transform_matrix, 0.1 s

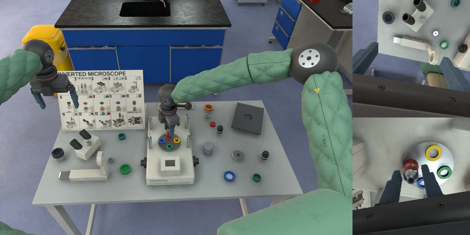R 723 183 120, 0 0 -100, -92 -40 0, 36. L 669 585 339, 0 0 -100, 0 -100 0, 110. Camera -24 206 950, 71 -5 -71, -6 -100 2
right matrix: 0.402 -0.916 0.002 0.723 -0.916 -0.402 0.002 0.183 -0.001 -0.003 -1.000 0.120; gripper: 0.036
left matrix: 1.000 0.000 -0.001 0.669 0.000 -1.000 -0.001 0.585 -0.001 0.001 -1.000 0.339; gripper: 0.110

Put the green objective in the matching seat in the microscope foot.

right matrix: 0.402 -0.916 0.002 0.725 -0.916 -0.402 0.003 0.182 -0.002 -0.003 -1.000 0.144
left matrix: 1.000 0.000 0.000 0.670 0.000 -1.000 0.000 0.585 0.000 0.000 -1.000 0.338
